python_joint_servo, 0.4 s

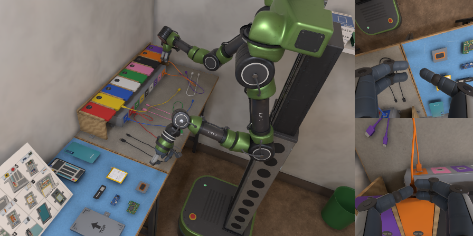R joints 14 30 70 -40 -85 -105, 648 -438 130, 7 -4 -100, -1 100 -4, 3, tips 0 -10 129, 12 10 131, -12 10 131. L joints 12 -26 133 -33 -81 -123, 328 333 121, 8 1 -100, 34 94 3, 19, tips 0 18 129, 12 -17 131, -12 -17 131. Torso joints 749. Base. Camera 67 1012 1063, 22 -70 -68, -92 -38 9
right.servo_j([0.246, 0.531, 1.220, -0.691, -1.482, -1.836])
right.gripper.move(0.003)
right.move_thumb(0.000, -0.010, 0.129)
right.move_index(0.012, 0.010, 0.131)
right.move_middle(-0.012, 0.010, 0.131)
left.servo_j([0.215, -0.448, 2.319, -0.574, -1.407, -2.144])
left.gripper.move(0.019)
left.move_thumb(0.000, 0.018, 0.129)
left.move_index(0.012, -0.017, 0.131)
left.move_middle(-0.012, -0.017, 0.131)
torso.move(0.749)
base.move(0.000, 0.000, 0.000)

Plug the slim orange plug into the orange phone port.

right.servo_j([0.247, 0.548, 1.194, -0.676, -1.448, -1.861])
right.gripper.move(0.000)
right.move_thumb(0.000, 0.010, 0.114)
right.move_index(0.012, -0.007, 0.120)
right.move_middle(-0.012, -0.007, 0.120)
left.servo_j([0.214, -0.444, 2.315, -0.575, -1.409, -2.145])
left.gripper.move(0.018)
left.move_thumb(0.000, 0.018, 0.130)
left.move_index(0.012, -0.018, 0.131)
